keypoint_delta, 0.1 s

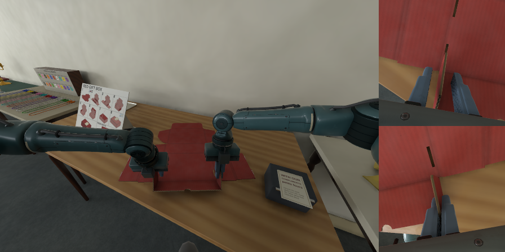R 110 403 306, 0 98 -21, 100 0 2, 3. L -125 404 313, 0 95 30, 100 0 2, 30. Base. Camera 1244, 0 53 85, 100 0 0

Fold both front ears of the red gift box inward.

R500505524504490467495490466 L500502501499493517499494517 B500500500
